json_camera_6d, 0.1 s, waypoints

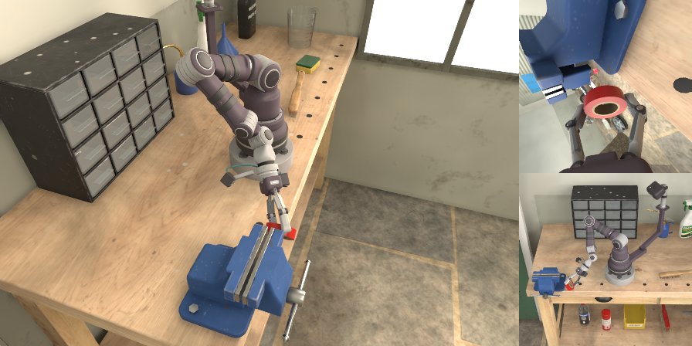R 41 110 732, 20 97 -16, -25 21 94, 61. Camera 628, 1 -75 -66
{"arm": {"position": [0.041, 0.110, 0.732], "rotation": [-0.947, 0.152, -0.285, -0.250, 0.211, 0.945], "gripper": 0.061}}

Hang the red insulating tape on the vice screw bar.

{"arm": {"position": [0.066, 0.118, 0.728], "rotation": [-0.933, 0.058, -0.355, -0.319, 0.324, 0.891], "gripper": 0.053}}
